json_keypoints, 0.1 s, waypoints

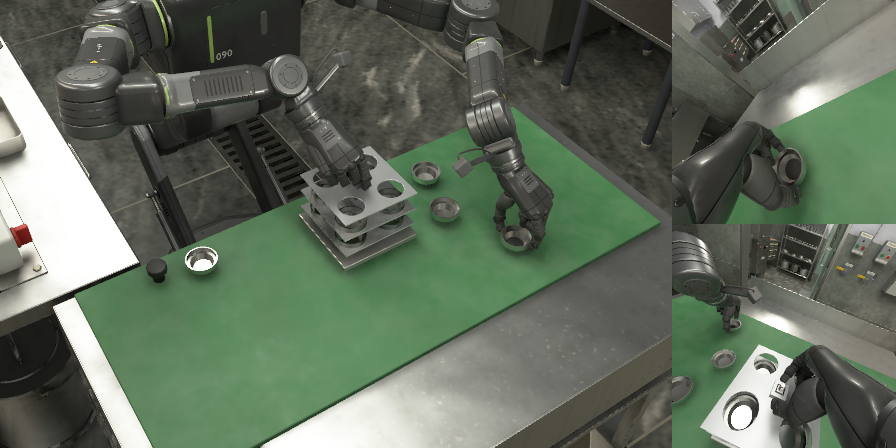R 488 12 143, 0 34 -94, 100 0 0, 14, tips 15 28 124, 15 68 125, 6 45 63, -11 43 56, -22 42 51. L 676 239 37, 0 0 -100, -97 -25 0, 35, tips 15 -11 125, 15 -80 125, 6 -44 74, -10 -41 66, -22 -39 59. Base. Camera 1326 -574 1079, -58 38 -72, 54 84 1
{"right": {"points": [487.4, -28.5, 255.9, 470.8, 12.1, 143.0, 504.4, 12.3, 143.1], "thumb": [15.1, 27.6, 124.4], "index": [15.2, 67.9, 125.0], "middle": [6.4, 44.6, 63.3], "ring": [-10.6, 43.1, 55.9], "little": [-22.1, 41.7, 51.0]}, "left": {"points": [676.0, 239.2, 156.7, 649.2, 232.6, 36.7, 702.7, 246.4, 36.7], "thumb": [15.0, -11.4, 124.5], "index": [14.5, -79.6, 125.2], "middle": [6.3, -43.7, 74.3], "ring": [-10.3, -40.5, 65.8], "little": [-21.5, -39.1, 59.2]}, "base": [0.0, 0.0, 0.000]}

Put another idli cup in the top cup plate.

{"right": {"points": [488.2, -30.8, 259.6, 467.2, 10.4, 146.8, 509.7, 10.7, 147.0], "thumb": [15.1, 19.6, 124.4], "index": [15.3, 72.4, 125.1], "middle": [6.4, 43.6, 69.3], "ring": [-9.6, 41.1, 58.9], "little": [-22.1, 41.7, 54.0]}, "left": {"points": [676.6, 238.8, 157.6, 656.5, 234.6, 37.6, 695.5, 244.7, 37.5], "thumb": [15.0, -16.4, 124.5], "index": [15.5, -74.6, 125.2], "middle": [6.3, -43.7, 72.3], "ring": [-10.3, -40.5, 63.8], "little": [-21.5, -39.1, 58.2]}, "base": [0.5, -0.3, 0.001]}
